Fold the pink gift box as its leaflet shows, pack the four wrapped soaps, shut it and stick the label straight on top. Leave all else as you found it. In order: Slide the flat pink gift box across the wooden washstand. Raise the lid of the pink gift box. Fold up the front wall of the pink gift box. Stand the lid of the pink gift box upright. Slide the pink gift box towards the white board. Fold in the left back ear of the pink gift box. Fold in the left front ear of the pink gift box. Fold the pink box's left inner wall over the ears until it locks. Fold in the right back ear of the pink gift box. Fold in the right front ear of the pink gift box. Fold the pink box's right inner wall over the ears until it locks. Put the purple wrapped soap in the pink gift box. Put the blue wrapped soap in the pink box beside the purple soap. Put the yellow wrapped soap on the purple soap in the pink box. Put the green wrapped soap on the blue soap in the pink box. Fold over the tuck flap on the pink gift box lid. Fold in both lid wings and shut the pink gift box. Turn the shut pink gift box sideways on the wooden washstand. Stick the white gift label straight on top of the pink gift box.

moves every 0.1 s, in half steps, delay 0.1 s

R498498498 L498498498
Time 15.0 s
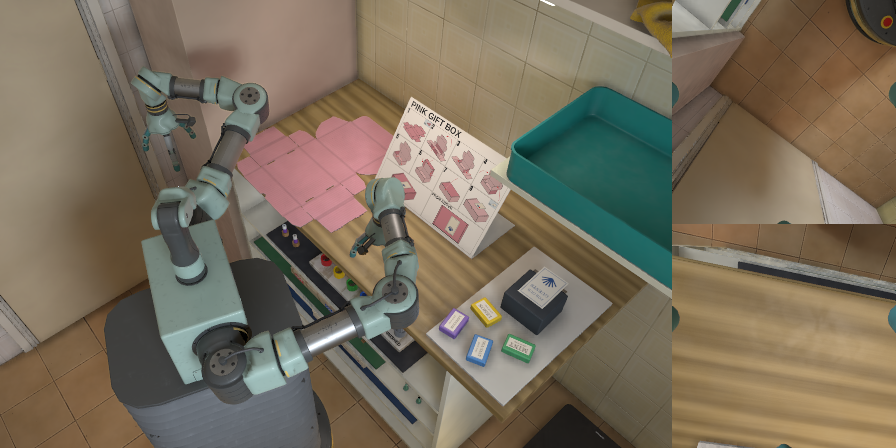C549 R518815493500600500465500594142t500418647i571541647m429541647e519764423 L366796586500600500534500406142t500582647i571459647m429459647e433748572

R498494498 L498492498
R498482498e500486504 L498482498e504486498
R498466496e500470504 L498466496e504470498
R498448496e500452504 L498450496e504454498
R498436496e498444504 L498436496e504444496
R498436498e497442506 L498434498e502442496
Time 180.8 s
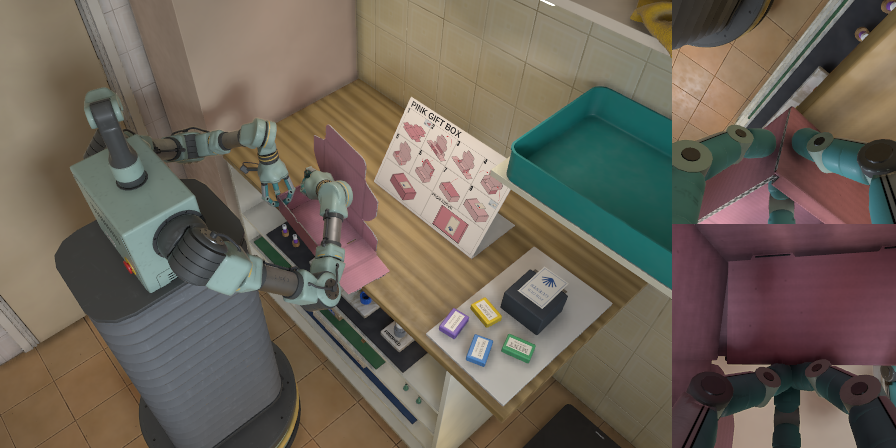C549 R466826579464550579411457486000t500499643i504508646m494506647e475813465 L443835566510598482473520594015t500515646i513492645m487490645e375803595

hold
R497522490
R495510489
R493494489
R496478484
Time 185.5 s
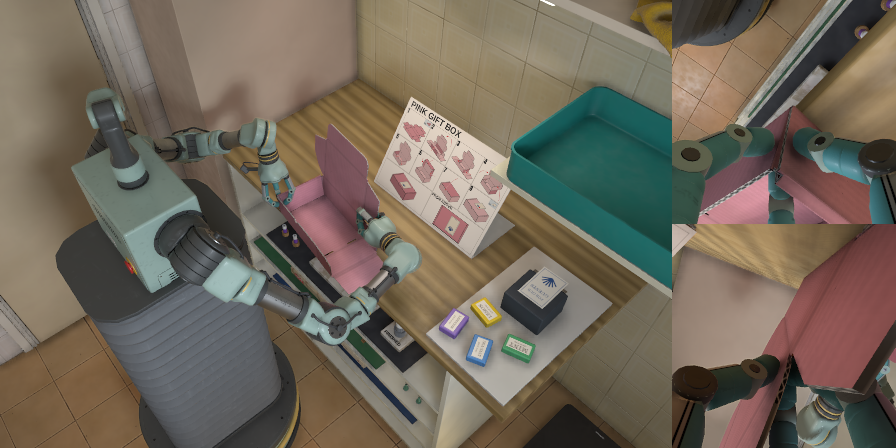C549 R505824540454520586411486456000t500489646i505502646m495503647e480812441 L444834566511598482473520594017t500516646i514492646m486490646e375803595

R485498489
R483498490
R487498493
Ri475487479
hold
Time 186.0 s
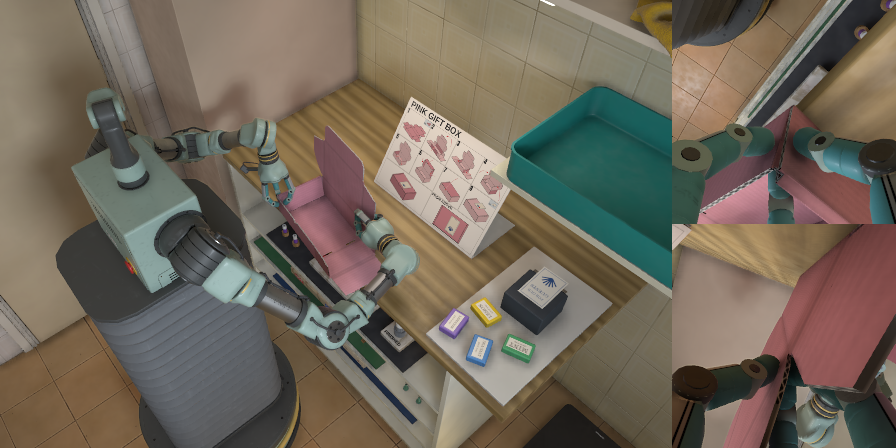C549 R503824538454520586411486456000t500489646i505502645m495502647e479813438 L444834566511598483473520594017t500516646i514492646m487490646e375803595

hold
R496506500
R498512498
R492514495m528484476 L502496500
R489512491 L504494502
L506494503
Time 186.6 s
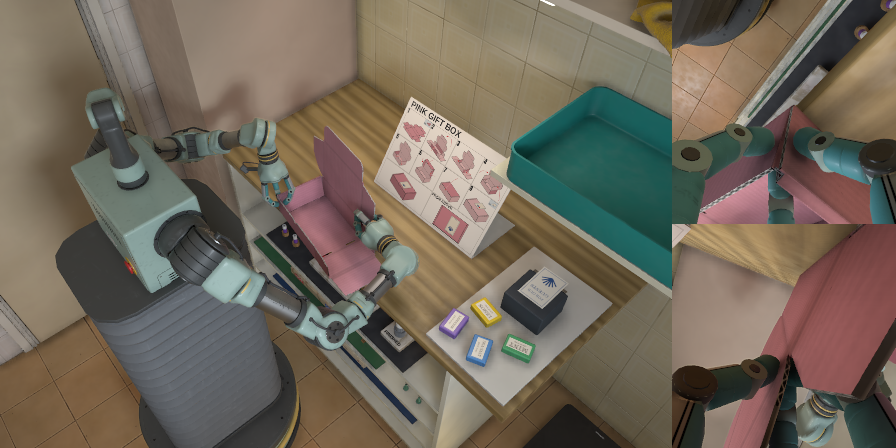C549 R503824538454519587411487456000t500489646i504502645m494503647e479813438 L443834566511598482473520594017t500516646i514492646m487490646e375803595

R491512493 L504494502
hold
hold
hold
Lt500491496i493503497m507505496
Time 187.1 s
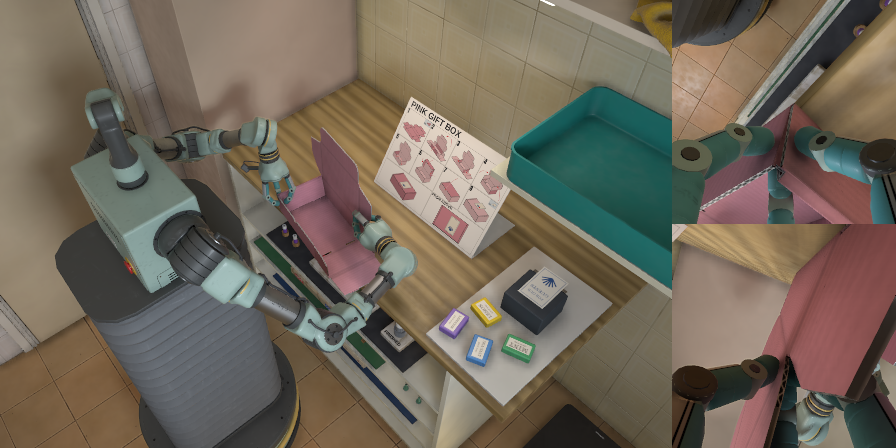C549 R502824538454519587411487456000t500489645i504502645m495503647e478813437 L444834566511598482473520594017t500517646i514492646m487490646e376802595

Lt500484492i484509491m516510490
Lt500477487i475513483m524515482
Li479513485m522514484
Lm516512488
Li481513486
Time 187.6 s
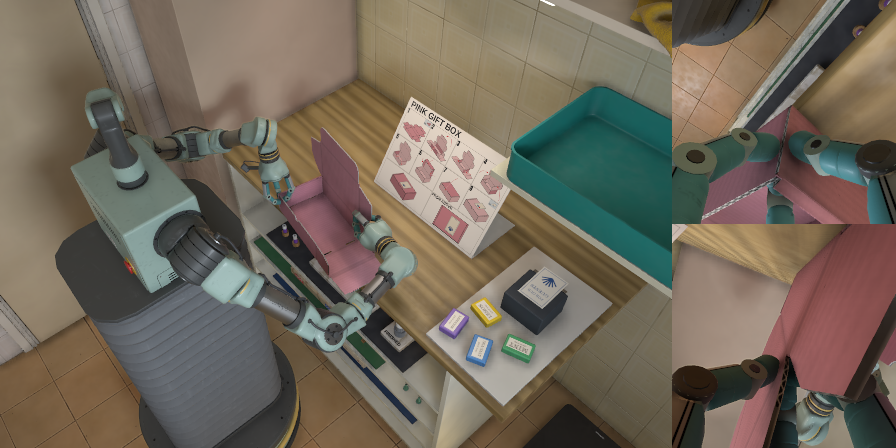C549 R502824538454519587411487456000t500489646i504502645m495503647e478813437 L444834567511598483473520594006t500512644i509494644m494493643e375802595

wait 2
R498504498t500511495i487493491m516491490 L500502496
R500500498t500499500i499500500m501500500 L499508494t500480489i482514486
R500496498t500498500i501501500m499501500 L499510494
R502496498t500497500i502501500m498501500
R502494498t500497499i503501499m498501499
R502492496t500493500i509505500m491505499 Li482516486m515512489
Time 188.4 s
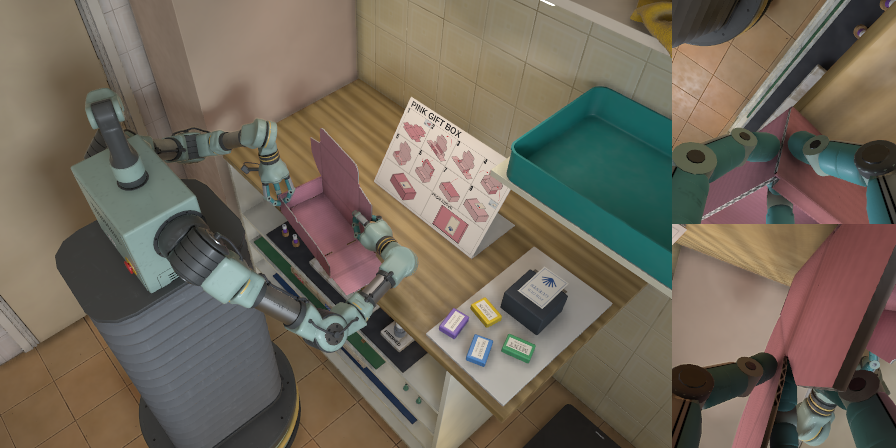C549 R502824537454520586411486456004t500486646i506503646m493504648e478813437 L444835566511598483473520594006t500512644i509494644m494493643e375803595

R500490496t500488500i512507500m485508498
R500490496t500492501m488506499
Rt500498501i507504501m494503500
hold
Ri501502501
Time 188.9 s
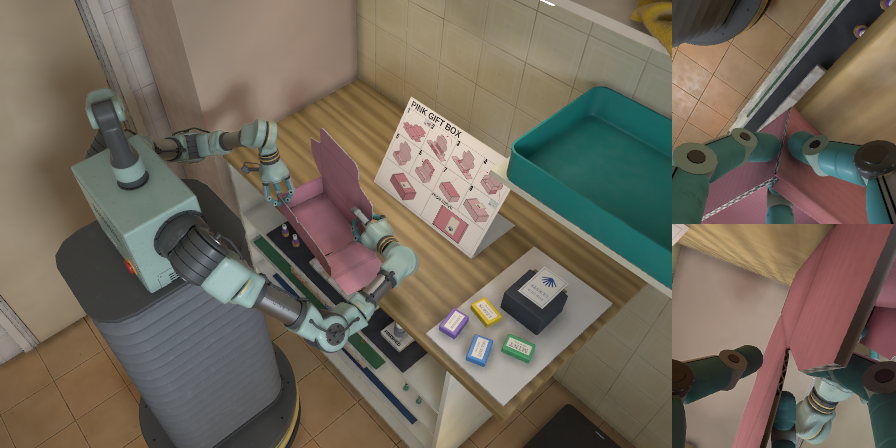C549 R503823537454520586411486456030t500475647i518510646m480511646e479813436 L444835566511598483473520594006t500512645i509493644m494493643e375803595

Lt501481488i483517486
Ri500501500
hold
hold
Lt501481488i483518485m514512489
R496498500
hold
hold
Lt501481488m513512490
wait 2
R508494483
R517492465
R532490441 Lt501480488i483518485m512511491
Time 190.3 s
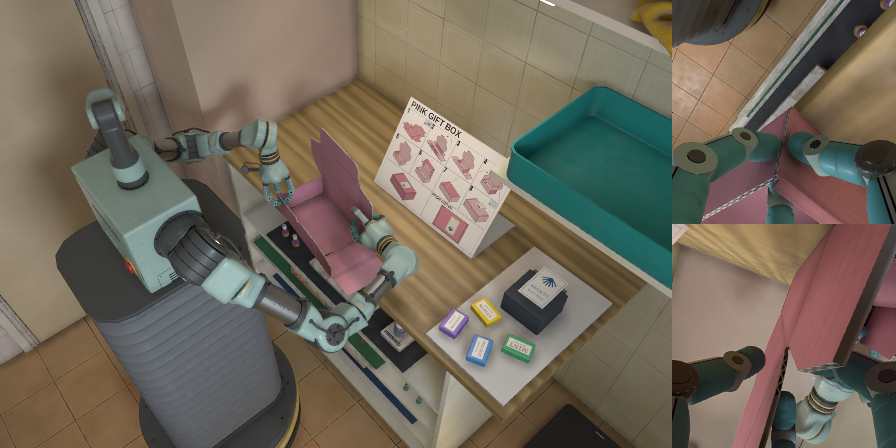C549 R502823536454520586411486456030t500477647i520512647m480511646e479813436 L444835566511598483473520594006t500512644i509494644m494493643e375803594

R539490427
R546490418
R542488414t500505500i497498500m503498500
R513482407498502500500t500506500i496497500m504498500e503474428
R473476405494502501500t500506500i496497500m504498500
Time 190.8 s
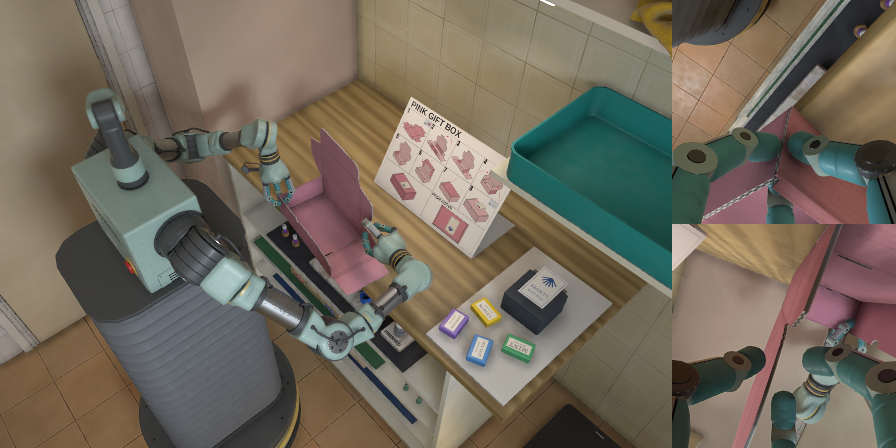C549 R511822522454520586411486456029t500478647i519511647m480511646e482808428 L444835566511598483473520594006t500512644i509494644m494493643e375803594

R424472432483508506500t500506500i496497500m504498500 Lt501480488i483519485m511511492
R394470478475512510500t500506500i496498500m504498500
R392474538467516513500t500506500i495498500m504498500
R406478579464516515500t500506500i495498500m504498500
R423484609462516515500t500506500i495497500m504498500
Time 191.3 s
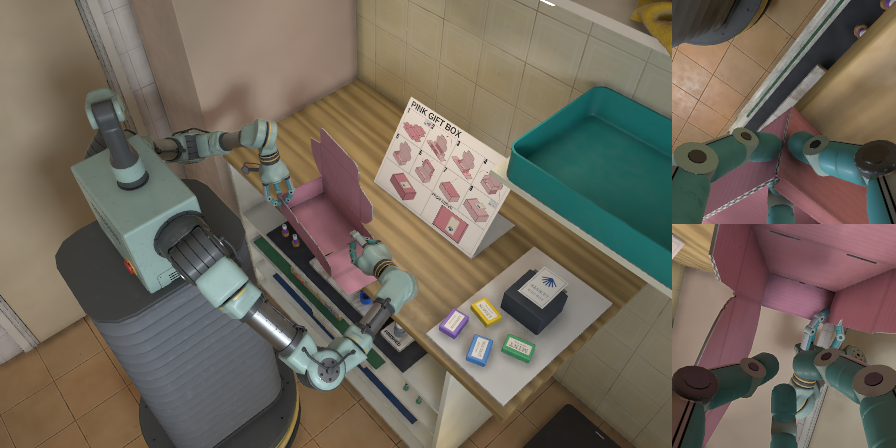C549 R498817511459530586409477464013t500488647i513508647m486508647e476805407 L444835566511598483473520594005t500512644i509494644m493493643e375803594

R428488620462516515500t500506500i495497500m504498500 Lt501480487i484519485
R432488624462518515500i495497500m504497500
R432490624466516515500i495497500m505497500
R438498627477512510500t500502499m505497500
R444506627487506505500i497498498m504498499e505524633 Lt501480487i484520484m510510492
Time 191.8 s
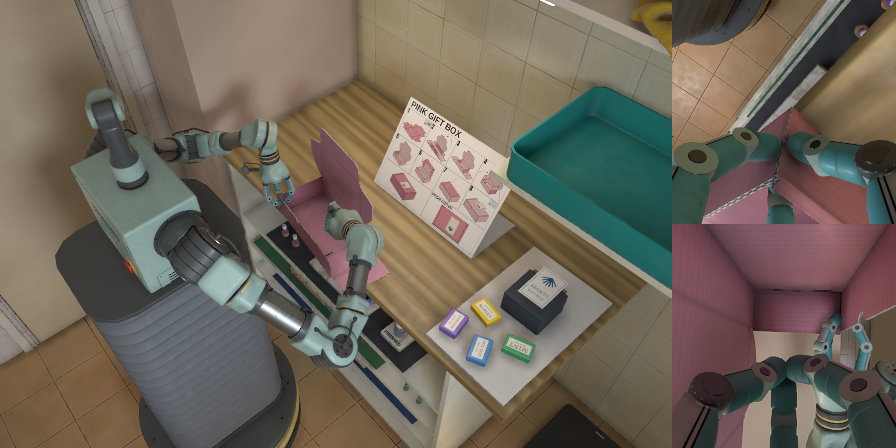C549 R483816535464549580410460484001t500494648i507505648m491505647e485803422 L444835566511598483473520594005t500512644i509494644m493493643e375803594

R449514630t500505497i494496496m505497497e489532634
R451514630e479530633
R450516628t500506497i493495496m505497496e472524630 L496504500
R448518622m505497497 L496506500
R454526600 Lt501479487m510510493
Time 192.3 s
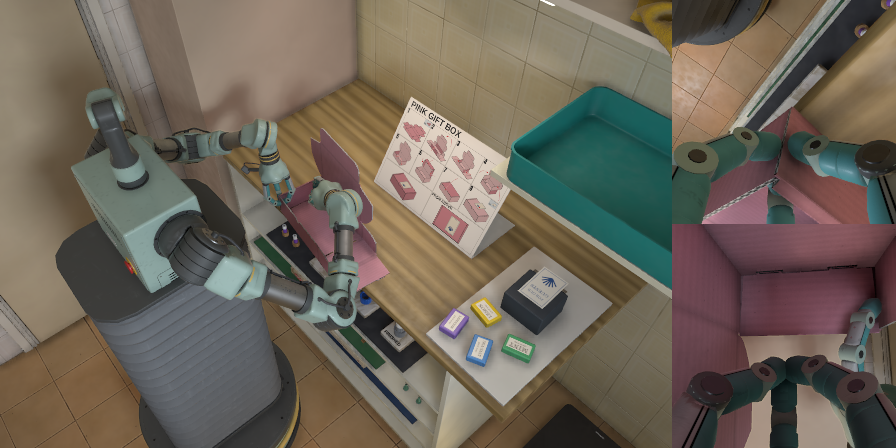C549 R472819563465553577410457489000t500494647i507504648m493504647e483808450 L444835566511598482473520594005t500512644i509495644m493493643e375803594

R463536573 Lt501480487
R480536536 L498506500
R493532509t500505497i494496496 Lt501479486m509511493
R505528494 Lt501480487
R507532491t500508496i490493494m509495495 Lt501480488
